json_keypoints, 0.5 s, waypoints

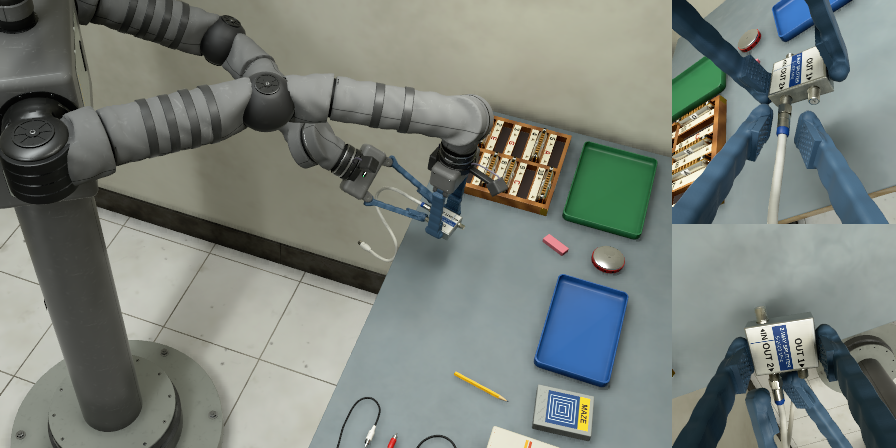R 718 -220 926, -3 3 -100, -72 -70 0, 54. L 695 -175 914, 81 -38 -46, -59 -50 -63, 21. Camera 243 -1366 2241, 15 66 -74, 98 -21 2
{"right": {"points": [721.3, -223.8, 1045.4, 744.2, -194.7, 925.5, 691.6, -246.0, 925.5]}, "left": {"points": [598.0, -129.5, 968.6, 682.6, -184.7, 900.8, 706.7, -164.4, 926.4]}}

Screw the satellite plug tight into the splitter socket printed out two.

{"right": {"points": [721.9, -224.0, 1045.5, 741.2, -198.3, 925.6, 695.6, -242.8, 925.7]}, "left": {"points": [643.0, -86.7, 975.8, 678.9, -190.8, 924.0, 703.6, -164.9, 904.9]}}
